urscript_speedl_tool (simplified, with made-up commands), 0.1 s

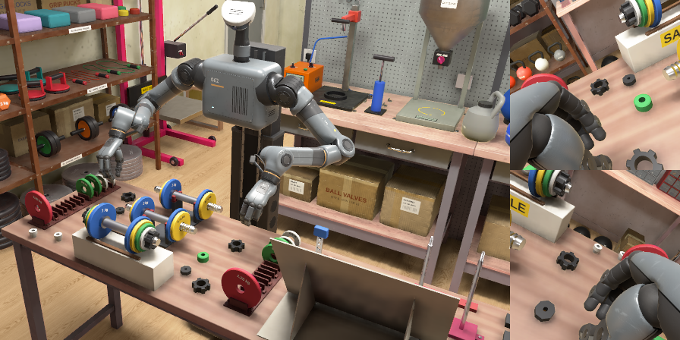R -488 844 1672, 14 98 -13, -55 -3 -83, 15, tips 17 32 123, 25 63 124, 6 63 124, -13 40 66. L 16 846 1396, -19 98 5, 41 3 91, 16, tips 17 -30 123, 25 -64 125, 6 -63 124, -13 -40 67. Base. Camera 972, 2 43 90, 100 -5 0

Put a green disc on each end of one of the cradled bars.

right: speedl(in_tool([-0.208, 0.100, -0.025, -0.10, -0.25, -0.15]), a=5)
right: rq_move(209)
right: set_thumb([0.000, 0.000, 0.000])
right: set_index([0.000, 0.000, 0.000])
right: set_middle([0.000, 0.000, 0.000])
right: set_ring([0.000, 0.000, 0.000])
left: speedl(in_tool([-0.221, -0.105, -0.032, 0.18, -0.34, 0.13]), a=5)
left: rq_move(209)
left: set_thumb([0.000, 0.000, 0.000])
left: set_index([0.000, 0.000, 0.000])
left: set_middle([0.000, 0.000, 0.000])
left: set_ring([0.000, 0.000, 0.000])
set_base([0.000, 0.000, 0.00])
